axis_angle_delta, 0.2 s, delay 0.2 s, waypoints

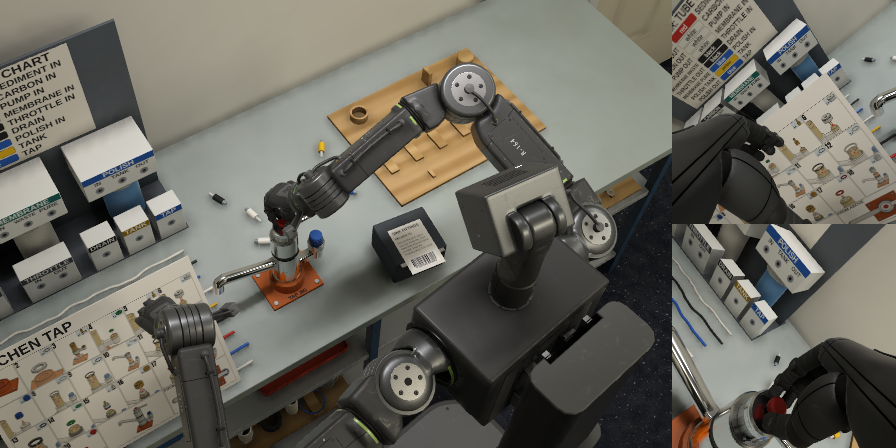R 493 110 224, 0 0 -100, 99 13 0, 11, tips 13 26 104, 20 49 105, 5 50 105, -8 36 48, -18 35 43. L 394 410 301, 0 0 -100, -100 0 0, 81, tips 13 10 103, 18 -89 104, 3 -90 105, -11 -90 102, -24 -88 86. Base. Camera -263 628 1597, 42 -36 -83, -65 -76 1

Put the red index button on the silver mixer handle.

right position: 0.0 0.0 -0.4; gripper: 0.0; thumb: 0.1 0.9 -0.3; index: -0.1 -0.5 -0.2; middle: 0.0 -0.4 -0.2; ring: 0.0 0.0 0.0; little: 0.0 0.0 0.0
left rotation: 0.69 -0.68 0.23 0.1
base: 0.0 0.1 0.0
